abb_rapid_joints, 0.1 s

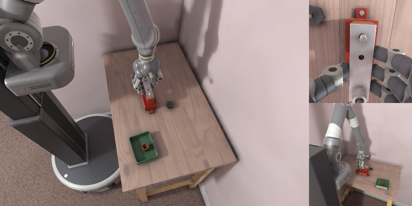R joints -7 34 -15 131 20 23 144, 444 -46 114, -2 0 -100, -100 -1 2, 27, tips 0 -26 175, 30 24 178, 0 24 178, -30 24 178. Torso joints 866. Camera 342 -594 798, 14 54 -83, 97 -25 0
MoveAbsJ [-7.4,33.7,-15.4,130.7,20.3,22.8,143.5], vmax, fine, tool0;
g_MoveTo 26.7;
Set_thumb [0.0,-25.9,175.2];
Set_index [30.3,24.0,177.9];
Set_middle [0.0,24.1,177.9];
Set_ring [-30.3,24.2,178.1];
Set_torso [866.0];

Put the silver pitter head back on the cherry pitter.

MoveAbsJ [-7.1,33.9,-15.2,130.5,20.4,22.8,143.3], vmax, fine, tool0;
g_MoveTo 11.8;
Set_thumb [0.0,-9.9,169.2];
Set_index [30.3,15.0,174.9];
Set_middle [0.0,15.1,174.9];
Set_ring [-30.3,14.2,175.1];
